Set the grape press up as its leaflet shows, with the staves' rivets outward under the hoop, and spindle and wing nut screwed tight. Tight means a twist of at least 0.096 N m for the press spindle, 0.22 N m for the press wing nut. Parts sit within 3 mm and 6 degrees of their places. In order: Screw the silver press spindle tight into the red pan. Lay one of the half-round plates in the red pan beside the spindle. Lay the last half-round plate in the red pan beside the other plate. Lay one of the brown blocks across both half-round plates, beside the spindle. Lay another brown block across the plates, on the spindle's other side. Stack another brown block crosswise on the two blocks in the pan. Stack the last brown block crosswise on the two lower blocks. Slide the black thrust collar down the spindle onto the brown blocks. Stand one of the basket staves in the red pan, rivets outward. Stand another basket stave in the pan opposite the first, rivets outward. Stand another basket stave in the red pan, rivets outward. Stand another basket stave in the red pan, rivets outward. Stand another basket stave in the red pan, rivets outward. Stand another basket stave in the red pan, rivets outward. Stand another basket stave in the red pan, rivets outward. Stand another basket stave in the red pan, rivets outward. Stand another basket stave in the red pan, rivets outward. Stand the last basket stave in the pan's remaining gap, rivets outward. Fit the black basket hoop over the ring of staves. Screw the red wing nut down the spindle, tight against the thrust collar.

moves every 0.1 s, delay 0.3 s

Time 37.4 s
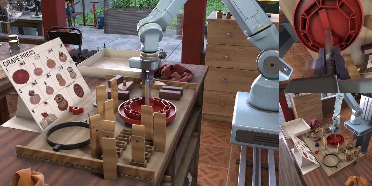C522 R509617556499600499412500548015e566511576

R498501501499558499500
R498501502499557499500
R498501503499556499500
R498501503499557499500
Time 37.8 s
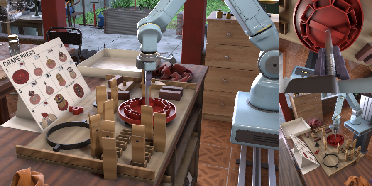C522 R507617555499600500468500595015e565509568

R499501504498557499500
R499500504498556499500
R500500504498558500500
R500500505498556500500
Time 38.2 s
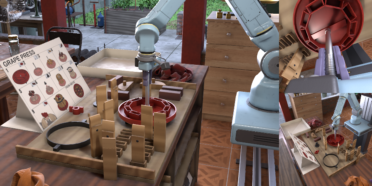C522 R506617555499600501561500579015e564509559

R501500505498557500500e500500489
R501500505499557501500e500500488
R502500504499556501500e500500485
R502500504500556501500e500501484
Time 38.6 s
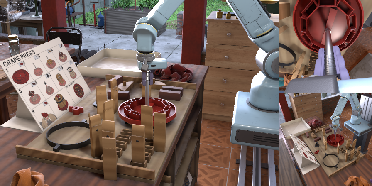C522 R505617557500600500599500517015e564509552

R503500504500557500500e500502483
R503500503500558500500
R503500503500552500500
R502500502500541500500
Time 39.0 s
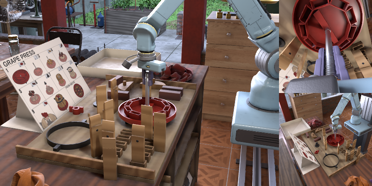C522 R506617558499600500570500429015e564509546

R501500502500527500500
R500500502500513501500
R500500502500504501500
hold
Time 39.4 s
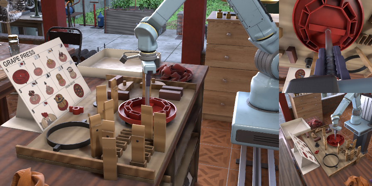C522 R507617559499600500509500400016e564510538

hold
R500500502500500500510
R500500502500500500508
hold
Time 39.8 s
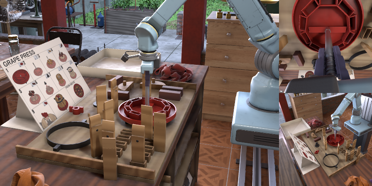C522 R507617559499600500491500400015e564510536

hold
hold
hold
R500489501
R500478501
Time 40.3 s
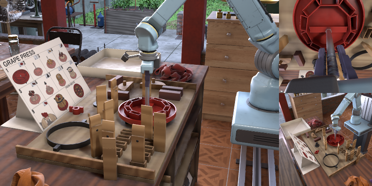C522 R507617559499600500491500400023e564511537

R500471501
R500470500500499500507
R500473503
R500477506500498500500
